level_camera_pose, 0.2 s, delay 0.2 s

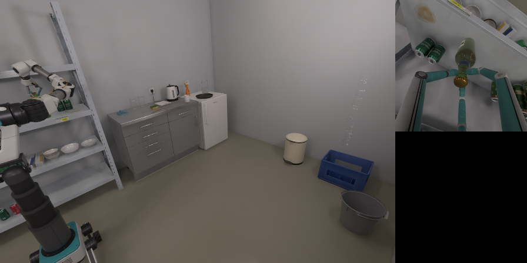R -1434 212 1518, -41 77 49, -77 -1 -64, 22, tips 0 -15 199, 16 11 198, -14 11 199. Base. Camera 1518, -4 41 91, 100 10 0
R142553630459577549423499436022t500500500i500500500m500500500 B500500500

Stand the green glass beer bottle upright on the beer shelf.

R140553631458575550423500436026t500498500i502501500m498501500
